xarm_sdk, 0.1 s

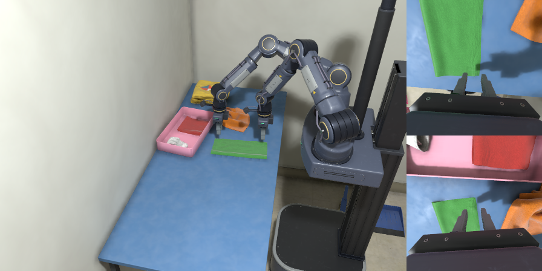R 586 -98 63, 0 0 -100, 4 -100 0, 31. L 362 -114 60, -4 0 -100, 5 -100 0, 32. Base. Camera 223 1352 1159, 24 -76 -60, -96 -27 -3
right.set_servo_cartesian([586.5, -98.3, 62.6, -179.9, -0.2, 2.6])
right.set_gripper_position(241)
left.set_servo_cartesian([362.2, -113.5, 59.9, -179.8, 2.1, 2.6])
left.set_gripper_position(246)
base.move(0.0, 0.0, 0.0)

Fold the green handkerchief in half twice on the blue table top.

right.set_servo_cartesian([585.4, -99.3, 63.2, -179.8, -0.1, 3.1])
left.set_servo_cartesian([362.1, -112.6, 60.0, -179.7, 2.1, 1.9])
base.move(0.0, 0.1, 0.0)
